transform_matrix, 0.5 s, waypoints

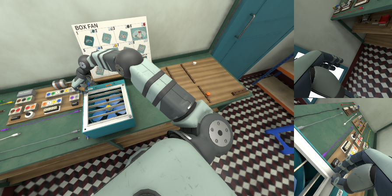R 620 47 151, 0 0 -100, 33 95 0, 8, tips 13 29 105, 20 49 106, 6 50 106, -8 35 49. L 141 590 168, 0 0 -100, -63 -78 0, 81, tips 13 10 103, 18 -89 104, 3 -89 105, -11 -90 102. Base. Head -37 57. Camera 110 -39 639, 43 -32 -84, -60 -80 0
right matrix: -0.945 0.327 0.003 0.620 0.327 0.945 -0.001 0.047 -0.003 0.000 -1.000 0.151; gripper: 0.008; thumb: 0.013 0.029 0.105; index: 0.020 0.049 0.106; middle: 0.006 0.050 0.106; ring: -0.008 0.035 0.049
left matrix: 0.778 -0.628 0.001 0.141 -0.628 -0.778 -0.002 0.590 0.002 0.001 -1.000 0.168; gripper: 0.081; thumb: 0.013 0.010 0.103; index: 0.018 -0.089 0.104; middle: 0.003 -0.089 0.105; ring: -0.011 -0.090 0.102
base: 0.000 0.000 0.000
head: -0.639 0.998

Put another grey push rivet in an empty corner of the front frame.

right matrix: -0.945 0.328 -0.001 0.621 0.328 0.945 0.006 0.047 0.003 0.005 -1.000 0.145; gripper: 0.000; thumb: 0.013 0.031 0.104; index: 0.020 0.048 0.106; middle: 0.006 0.049 0.106
left matrix: 0.776 -0.630 0.001 0.141 -0.630 -0.776 -0.002 0.590 0.002 0.001 -1.000 0.168
